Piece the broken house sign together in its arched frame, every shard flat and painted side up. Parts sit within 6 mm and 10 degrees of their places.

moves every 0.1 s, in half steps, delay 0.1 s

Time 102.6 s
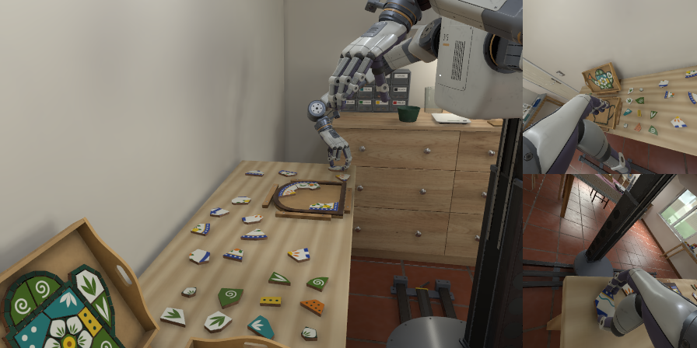C519 R567630637500600501565501424047t514517624i523578625m506580625r490540558l479540553e614538669 L541535445500600500591500542096t515512623i521394624m504394625r487393622l472396602e615513394

R497478490500498500500
R493480473500494500500r499501499l500501499e489494498
R484486445500488500500
R475490412500480500500
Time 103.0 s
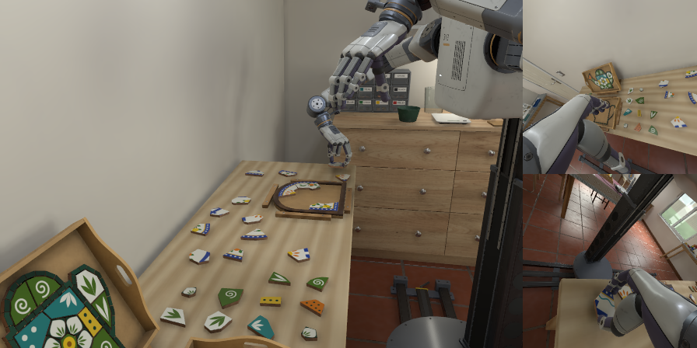C519 R567626634499600501567501426047t514517624i523578625m507580625r490541557l479541552e614537669 L541535445500600500591500542096t515512623i521394624m504394625r487393622l472396602e615512394

R468494389500474500500r500501499
R465496382500474500500
R467500383500474500500
R468500382500474500500e425548441
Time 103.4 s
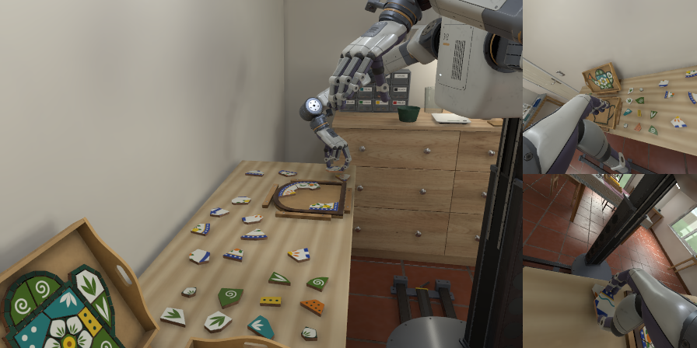C519 R561624614499600501578501437047t514517624i523578625m507580625r490542556l478542551e603545663 L541535445500600500591500542096t515512623i521394624m504394625r487393622l472396602e615512394

R469500384500474500500e422542433
R468500385500474500500e423540425
R468500385500474500500e424538417
R467498380500474500500e424532407
